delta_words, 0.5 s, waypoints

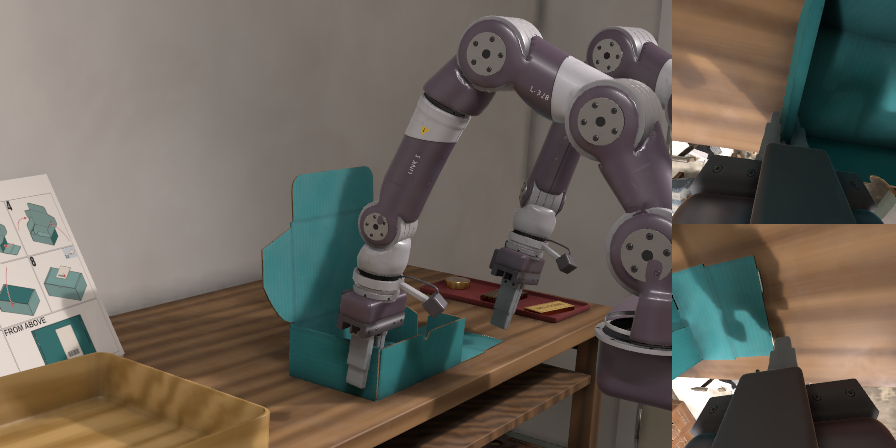R 307 474 1713, -25 96 -8, 56 21 80, 0. L 60 471 1381, -10 99 8, 60 0 80, 13. Base. Camera 503, 1 18 98, 100 -5 0

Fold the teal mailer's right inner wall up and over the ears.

R down 3 away 1 tipaway 0 open 1 L left 1 down 1 tipright 1 close 13
